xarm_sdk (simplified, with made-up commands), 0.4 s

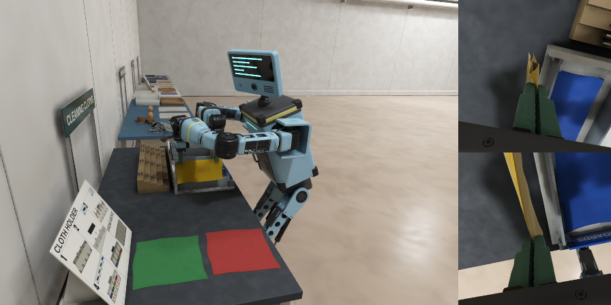R 363 71 194, -1 0 -100, -1 -100 0, 2. L 553 71 192, 0 0 -100, -1 -100 0, 2. Base. Camera 675 1435 743, -25 -91 -34, -97 25 4
right.set_servo_cartesian([363.1, 70.6, 193.9, 179.7, 0.3, -0.3])
right.set_gripper_position(18)
left.set_servo_cartesian([553.3, 70.5, 191.9, -179.9, 0.0, -0.4])
left.set_gripper_position(18)
base.move(0.0, 0.0, 0.0)

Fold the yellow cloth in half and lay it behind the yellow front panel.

right.set_servo_cartesian([363.9, 71.5, 193.6, 179.7, 0.4, -0.3])
right.set_gripper_position(27)
left.set_servo_cartesian([554.2, 71.5, 191.3, -180.0, 0.0, -0.3])
left.set_gripper_position(24)
base.move(-38.0, -46.6, -0.1)
